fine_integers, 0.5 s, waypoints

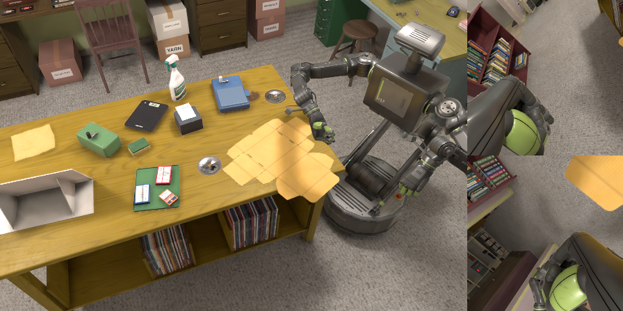R 554 32 1070, 7 97 23, 13 22 -97, 0, tips 22 44 81, 17 48 125, 6 44 75, -10 40 66, -22 39 60. L 456 325 952, 0 0 -100, -100 0 0, 0, tips 21 -44 80, 17 -48 124, 6 -44 74, -10 -41 66, -23 -39 60. Base. Camera 1434 571 2125, -38 -52 -76, -78 62 -3
55436,3227,107048,-13411,-348,-1579,0,2152,4433,8068,1747,4824,12471,598,4367,7457,-1000,4032,6593,-2230,3899,5955,45631,32466,95183,22191,-22185,-7,0,2089,-4414,8041,1726,-4753,12430,620,-4379,7425,-1037,-4069,6617,-2250,-3887,6007,0,0,0

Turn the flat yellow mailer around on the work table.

69877,-6799,110309,-3169,11200,948,0,2149,4445,8072,1661,4832,12434,597,4404,7393,-999,4045,6655,-2224,3902,5947,45644,32439,95191,22202,-22194,-6,0,2082,-4405,8034,1723,-4758,12431,646,-4310,7491,-1035,-4070,6606,-2215,-3831,6034,-5,-1,1
